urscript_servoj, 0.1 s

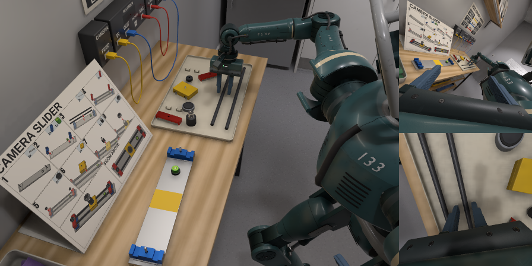R joints 96 114 -104 103 -85 81 -79, 244 -563 20, 6 15 -99, 92 -39 0, 28. L joints 7 49 35 126 -46 82 -7, 308 243 307, 19 -97 -13, -88 -22 42, 110. Torso joints 308. Base. Camera 482 395 792, -11 -69 -71, -99 15 0
servoj([1.6804, 1.9892, -1.8166, 1.7928, -1.4827, 1.4069, -1.3756]) # right
rq_move(189) # right
servoj([0.1229, 0.8632, 0.6168, 2.2022, -0.7943, 1.4273, -0.1228]) # left
rq_move(0) # left
set_torso([0.308])
set_base([0.000, 0.000, 0.0000])

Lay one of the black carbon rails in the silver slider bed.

rq_move(254) # right
set_base([0.000, 0.000, 0.0002])
